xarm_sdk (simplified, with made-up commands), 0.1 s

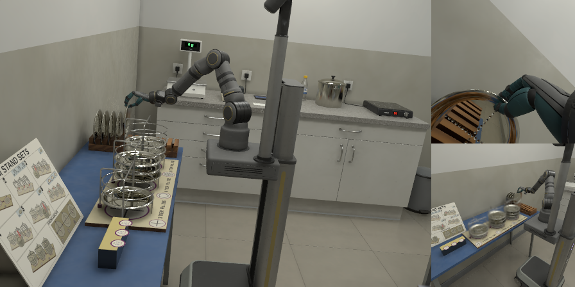R 576 -214 1044, 69 8 -72, 72 -8 69, 0, tips 13 33 104, 18 43 105, 4 44 105. Base. Camera 247 1860 1511, -6 -96 -29, -99 3 10
arm.set_servo_cartesian([576.0, -213.7, 1043.7, 136.2, -6.5, 89.7])
arm.set_gripper_position(0)
arm.move_thumb(12.5, 33.0, 103.9)
arm.move_index(18.1, 43.3, 105.0)
arm.move_middle(4.0, 44.3, 105.0)
base.move(0.0, 0.0, 0.0)

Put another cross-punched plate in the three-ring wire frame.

arm.set_servo_cartesian([569.3, -190.5, 1080.0, 138.7, 2.3, 89.1])
arm.set_gripper_position(2)
arm.move_thumb(14.4, 49.8, 96.5)
arm.move_index(17.0, 33.6, 100.2)
arm.move_middle(4.1, 38.9, 102.3)
